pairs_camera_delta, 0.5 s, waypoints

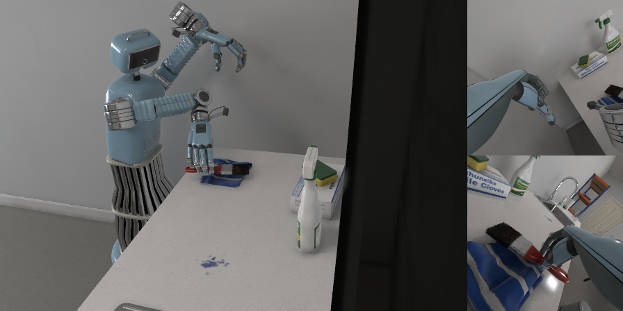R -86 41 1390, 8 88 48, 3 48 -88, 18, tips 16 72 128, 25 109 128, 7 105 127, -11 105 122, -28 105 106. L -23 -318 1463, 8 87 48, -95 -8 30, 60, tips 16 -51 128, 25 -128 127, 7 -127 127, -11 -128 123, -27 -131 106. Camera 758, -8 -87 -49

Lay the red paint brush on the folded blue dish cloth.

R: position x=-1 y=+18 z=+16 rotation rx=+0.1 ry=+0.0 rz=-0.1 grip=-14 thumb thumb_x=+1 thumb_y=+9 thumb_z=-3 index index_x=-1 index_y=-7 index_z=-1 middle middle_x=+0 middle_y=-4 middle_z=-1 ring ring_x=+0 ring_y=-1 ring_z=+0 little little_x=+0 little_y=+0 little_z=+0 | L: position x=+0 y=+0 z=+0 grip=-1 thumb thumb_x=+0 thumb_y=+0 thumb_z=+0 index index_x=+0 index_y=+0 index_z=+0 middle middle_x=+0 middle_y=+0 middle_z=+0 ring ring_x=+0 ring_y=+0 ring_z=+0 little little_x=+0 little_y=+0 little_z=+0
